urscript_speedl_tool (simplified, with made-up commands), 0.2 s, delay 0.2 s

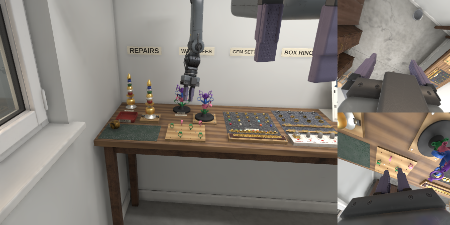R 101 487 1319, -13 93 -35, 90 26 36, 23. L 148 67 314, 0 100 0, -25 0 97, 94. Base. Camera 628, 0 39 92, 100 1 0

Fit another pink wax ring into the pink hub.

right: speedl(in_tool([0.013, -0.031, 0.150, -0.11, -0.06, 0.93]), a=5)
right: rq_move(193)
left: speedl(in_tool([0.000, 0.000, 0.000, 0.00, 0.00, 0.00]), a=5)
left: rq_move(0)
set_base([0.000, 0.000, 0.00])
